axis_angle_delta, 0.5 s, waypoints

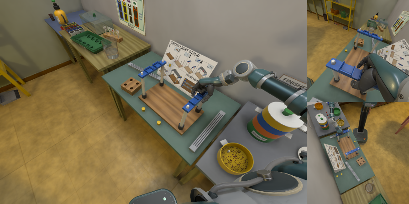R 474 -353 231, -19 31 -93, 87 49 -1, 28, tips 15 17 125, 15 77 126, 7 44 72, -10 41 61, -22 40 57. Base. Head -15 52. Camera 125 -25 737, 59 -16 -79, -26 -97 0

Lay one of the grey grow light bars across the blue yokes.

position: 0.0 0.0 2.9; gripper: 2.9; thumb: 0.0 0.0 0.0; index: 0.0 0.0 0.0; middle: 0.0 0.0 0.2; ring: 0.0 0.0 0.5; little: 0.1 -0.1 0.2
